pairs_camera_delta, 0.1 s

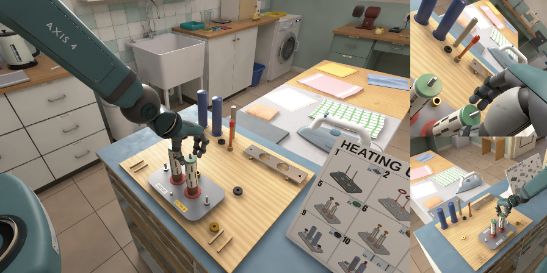R -41 53 623, 3 81 59, 76 -40 51, 35, tips 15 21 125, 24 70 126, 7 71 126. Base. Camera 592, -2 -80 -60

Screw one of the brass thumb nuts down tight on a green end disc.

position x=+0 y=+0 z=+0 rotation rx=-0.1 ry=+0.0 rz=+0.0 grip=+4 thumb thumb_x=+0 thumb_y=-1 thumb_z=-1 index index_x=-1 index_y=+4 index_z=-1 middle middle_x=+0 middle_y=+2 middle_z=-1
